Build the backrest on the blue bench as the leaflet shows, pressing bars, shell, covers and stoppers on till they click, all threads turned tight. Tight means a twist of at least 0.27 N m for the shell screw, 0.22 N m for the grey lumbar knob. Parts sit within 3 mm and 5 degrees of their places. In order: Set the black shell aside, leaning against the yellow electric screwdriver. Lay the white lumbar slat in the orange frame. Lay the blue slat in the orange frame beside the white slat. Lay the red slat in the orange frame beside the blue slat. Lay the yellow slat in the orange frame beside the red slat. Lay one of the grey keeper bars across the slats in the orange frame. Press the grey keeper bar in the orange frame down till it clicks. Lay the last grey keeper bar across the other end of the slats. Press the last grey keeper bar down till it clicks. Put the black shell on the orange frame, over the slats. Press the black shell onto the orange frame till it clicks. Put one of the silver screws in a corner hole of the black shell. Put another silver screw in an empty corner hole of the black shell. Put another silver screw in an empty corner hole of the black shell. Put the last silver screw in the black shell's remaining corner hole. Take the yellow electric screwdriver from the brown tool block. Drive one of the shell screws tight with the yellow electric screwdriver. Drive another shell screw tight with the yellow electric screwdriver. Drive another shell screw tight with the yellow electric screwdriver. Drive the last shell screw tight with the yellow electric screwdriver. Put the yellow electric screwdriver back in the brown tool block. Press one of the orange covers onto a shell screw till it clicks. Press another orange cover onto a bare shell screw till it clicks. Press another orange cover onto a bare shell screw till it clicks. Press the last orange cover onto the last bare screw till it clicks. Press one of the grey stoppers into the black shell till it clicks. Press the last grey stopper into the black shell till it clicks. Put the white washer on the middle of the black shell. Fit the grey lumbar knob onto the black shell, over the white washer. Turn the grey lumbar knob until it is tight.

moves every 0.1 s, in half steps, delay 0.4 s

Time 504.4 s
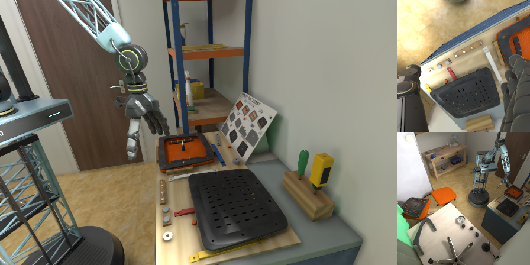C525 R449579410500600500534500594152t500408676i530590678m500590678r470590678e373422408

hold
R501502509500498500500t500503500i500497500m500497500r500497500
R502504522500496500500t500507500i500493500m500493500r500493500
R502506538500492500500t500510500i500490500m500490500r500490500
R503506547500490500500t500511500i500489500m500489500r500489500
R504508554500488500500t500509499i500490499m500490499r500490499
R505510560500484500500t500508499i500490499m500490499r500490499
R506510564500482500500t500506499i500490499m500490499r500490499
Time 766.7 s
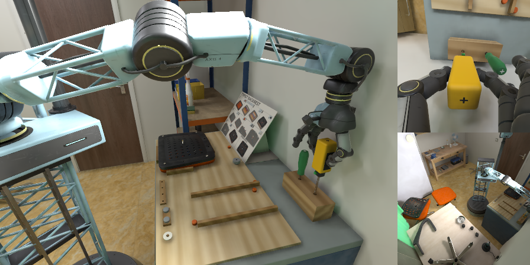C525 R594588386502600502479498598035t500469675i530594676m500527677r470595676e481499362

R497526499
R499514498
hold
hold
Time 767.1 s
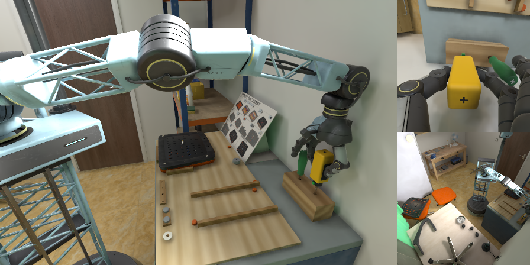C525 R595599386501600503479498598035t500469675i530594676m500527677r470595676e482505362

R497496499
hold
R497498499t500517495m500473489
Rt500501500m500499500
Rt500499500m500500501
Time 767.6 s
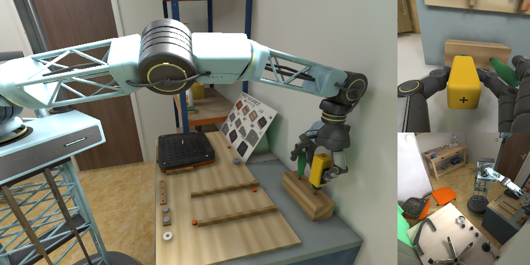C525 R595602386502600503479498598035t500469675i530594676m500527677r470595676e483507362

Rm500501500
Rt500499500
Rm500500499
Rt500495499i500502499m500504499r500502499
Rt500490500i500515492m500510500r500515491
Rt500490500i500517491m500511500r500517491
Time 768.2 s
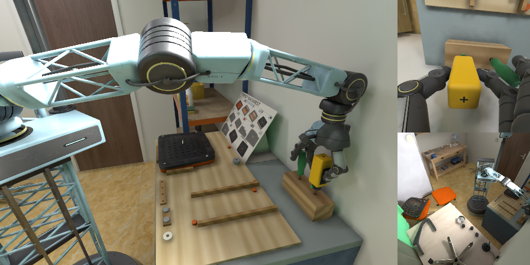C525 R594602386502600503479498598039t500467676i530594676m500529678r470595676e483506362

Rt500494500i500521488m500507500r500517490
Rt500499500i500517488m500502500r500515489
Ri500513490r500512491
R500484500i500508493r500510492
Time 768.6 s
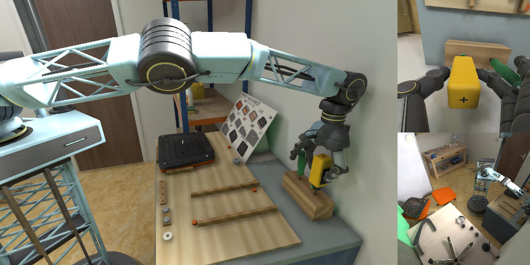C525 R594602386502600502479498598051t500461675i530601673m500535678r470602673e482506362

R500458500r500506495
R500436500
R499430498
R499430498
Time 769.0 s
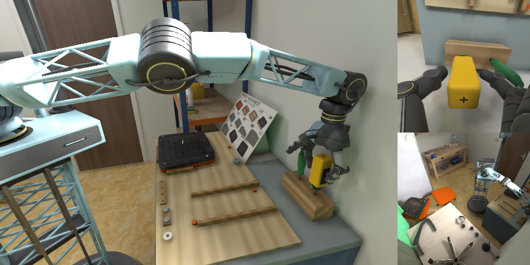C525 R594602386502600502479498598058t500458675i530621660m500540678r470621660e482506362

R500430500e493474497
R500444500
R499470498
Ri500501500
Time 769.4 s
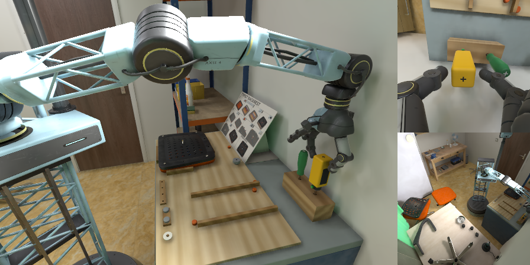C525 R594590386502600502479498598058t500458675i530624657m500539678r470624657e481501362

hold
hold
Rt500500501m500501501
Rt500493503m500508502
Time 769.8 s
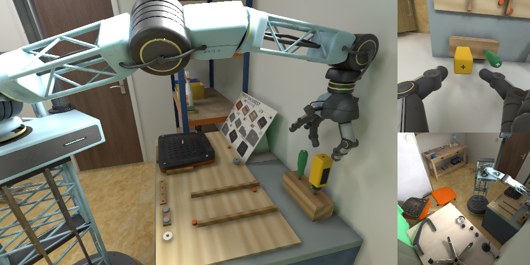C525 R594580386502600503479498598058t500458675i530624657m500539678r470624657e481496361

Rt500476505m500524504
Rt500460503m500537502
Rt500457498m500542498
Rt500468496m500530496
Rt500483496
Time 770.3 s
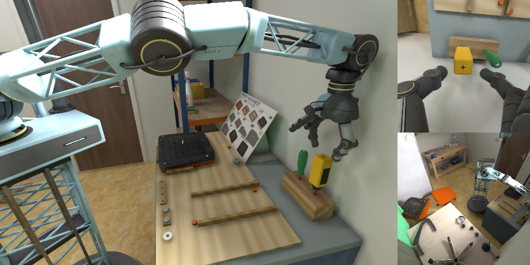C525 R594581386502600502479498598065t500455677i530625657m500543679r470624657e481496362

Rt500492497
hold
R500498500t500499499m500499500
R500488500t500503499m500495500
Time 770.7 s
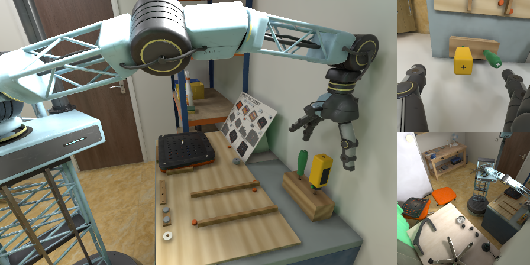C525 R594581386502600502479498598152t500412678i530625657m500587679r470624657e481496362

R498478501t500507500m500491500
R497468502t500510500m500490500
R492466502500498500500t500511500m500490500
R482470509500492500500t500509499m500490499
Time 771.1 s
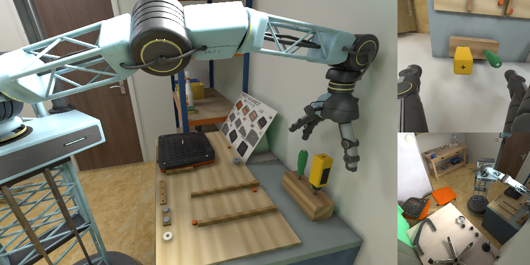C525 R594580386502600502479498598152t500409676i530625657m500589678r470624657e481496362

R470480513500486500500t500507499m500489499
R463496515500482500500t500506500m500489500
R461508516500480500500t500506500m500490500
R460516519499478503500t500507500m500489500
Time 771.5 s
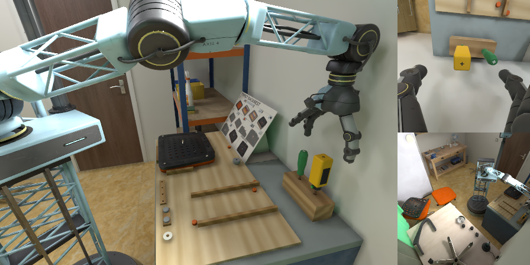C525 R594575386502600502478498598136t500419677i530625657m500578679r470624657e480493362

R462518518499476503500t500508500m500489500
R465518519501476502500t500509500m500488500
R464520517500476500500t500509499m500488500
R464520517500474500500t500509499m500488495
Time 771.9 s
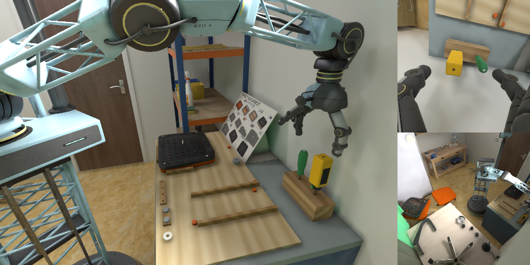C525 R586574390502600502465499594113t500427676i530625657m500564678r470624657e476484357

R465518516501474502500t500509500m500488490
R465518516501474502500t500509500m500489485
R465520516501472502500t500510500m500490486
R464520517499472503500t500510499m500490491
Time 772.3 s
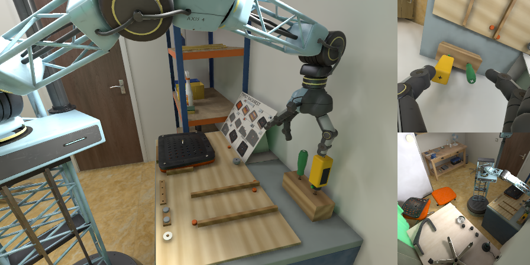C525 R579579394501600502450499586090t500437676i530625657m500550678r470624657e474479354

R465520516499472503500t500510495m500490497
R468520517500474500500t500511489m500494499
R469522514500474500500t500511485m500495500
R467522515501472502500t500511486m500497500e498504485
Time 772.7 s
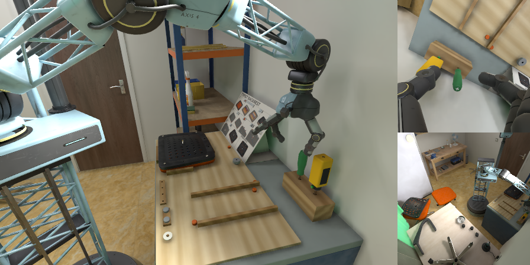C525 R572582398500600502434498575065t500446676i530625657m500535662r470624657e473476351

R468524517501472502500t500510491m500497500
R470528516501472502500t500508496
R470528513501474502500t500506500
R472530512501474502500t500506501
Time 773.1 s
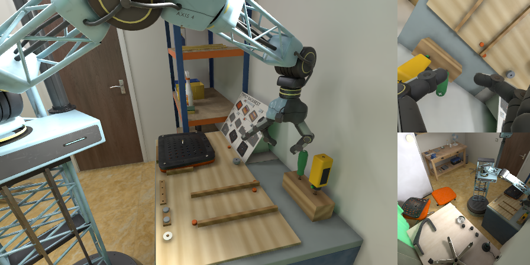C525 R565587401499600501421498561043t500461664i530625657m500527660r470624657e472475349

R474530511501474502500t500504501
R473534514500474500500
R475536513500476500500
R477538512501476502500
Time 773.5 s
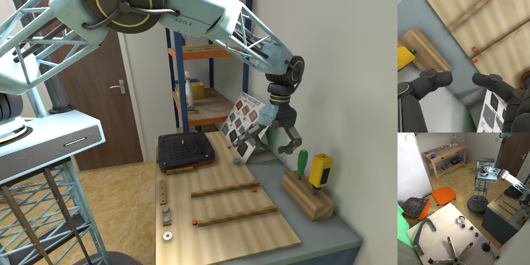C525 R559593404498600501410497544032t500470657i530625657m500525660r470624657e471476347

R480538510501478502500
R482540509501478502500
R484542507500480500500
R485546506500482500500
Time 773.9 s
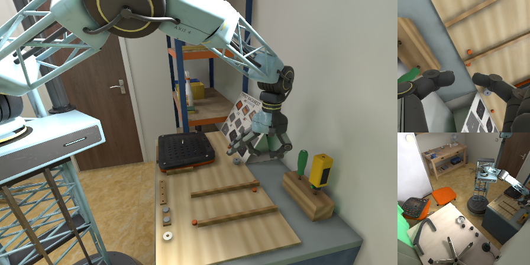C525 R554600407497600501404497528029t500473658i530625657m500524660r470624657e472478346

R487548505500486500500
R489548504e511532498
R492550502500498500500
R497550502
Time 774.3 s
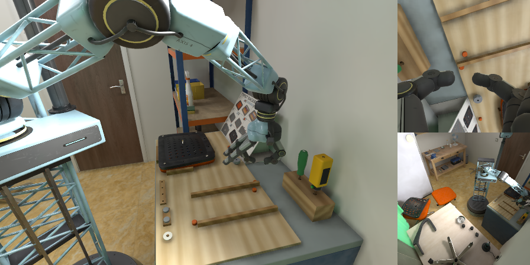C525 R551608409496600501401496513028t500473658i530625657m500524660r470624657e474482346

R498548501
R498544501
R499540498
R499538498
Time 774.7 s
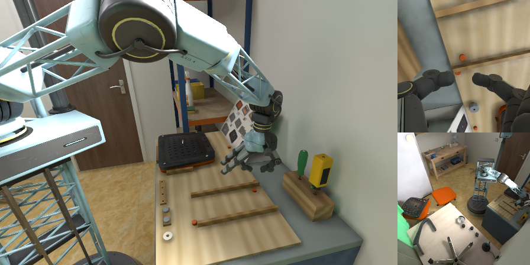C525 R549617409496600501400496508028t500473658i530625657m500524660r470624657e476488346

R500536500
R500530500
R498524501
R498514501
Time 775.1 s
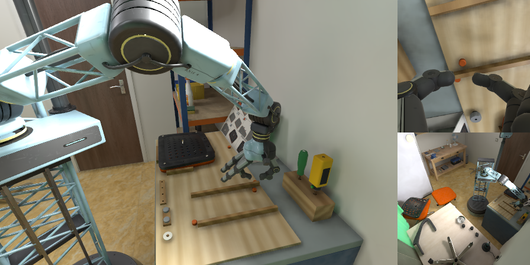C525 R549626410496600501400496508028t500473658i530625657m500524660r470624657e478493347

hold
hold
hold
R499512498
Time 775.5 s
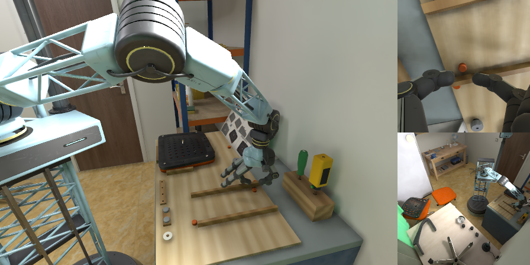C525 R548633410496600501400496508028t500473658i530625657m500524660r470624657e479498348

R497526499
R497532499
R498524501500498500500
R498518501
R498512501
